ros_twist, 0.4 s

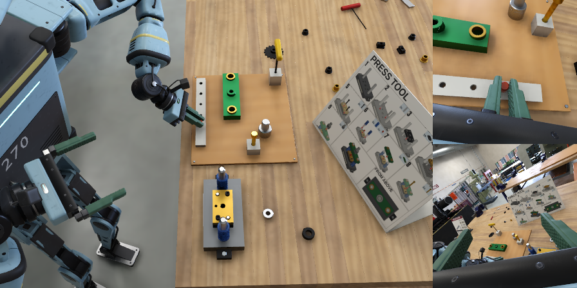R 410 -86 454, 55 83 -9, 77 -55 -33, 110. L 380 360 41, 68 20 -70, 28 -96 0, 12. Base. Camera 771 -382 1102, -24 52 -82, 93 38 -3

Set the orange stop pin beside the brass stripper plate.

right_twist: {linear: {x: 0.000, y: 0.000, z: 0.000}, angular: {x: 0.00, y: 0.00, z: 0.00}}
right_gripper: {position: 0.110}
left_twist: {linear: {x: 0.037, y: -0.160, z: 0.092}, angular: {x: 0.00, y: 0.00, z: -0.25}}
left_gripper: {position: 0.000}
cmd_vel: {linear: {x: 0.000, y: 0.000}, angular: {z: 0.000}}
